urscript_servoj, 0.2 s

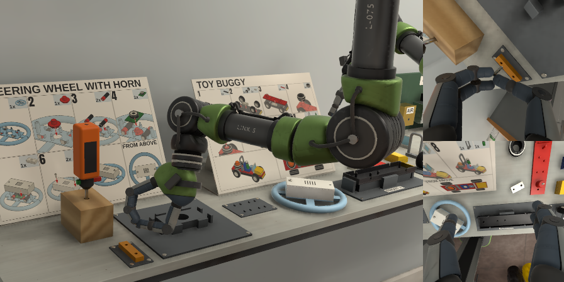R joints 0 24 84 43 -108 83, 618 -139 193, 14 5 -99, 30 -95 0, 126, tips 0 -75 146, 12 74 147, -12 74 147. L joints 37 -11 101 -19 -99 21, 295 518 50, 6 68 -73, -59 -57 -57, 0, tips 0 8 129, 12 -8 131, -12 -5 129. Torso joints 735. Base. Camera -691 721 524, 90 -32 -28, -31 -95 7
servoj([-0.0065, 0.4242, 1.4596, 0.7510, -1.8864, 1.4573]) # right
rq_move(0) # right
set_thumb([0.000, -0.075, 0.146]) # right
set_index([0.012, 0.074, 0.147]) # right
set_middle([-0.012, 0.074, 0.147]) # right
servoj([0.6527, -0.1984, 1.7551, -0.3396, -1.7276, 0.3747]) # left
rq_move(255) # left
set_thumb([0.000, 0.008, 0.129]) # left
set_index([0.012, -0.008, 0.131]) # left
set_middle([-0.012, -0.005, 0.129]) # left
set_torso([0.735])
set_base([0.000, 0.000, 0.0000])

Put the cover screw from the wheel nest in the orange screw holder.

servoj([0.6414, -0.1675, 1.6708, -0.4641, -1.6850, 0.3534]) # left
rq_move(254) # left
set_thumb([0.000, 0.006, 0.128]) # left
set_index([0.012, -0.002, 0.127]) # left
set_middle([-0.012, -0.004, 0.129]) # left
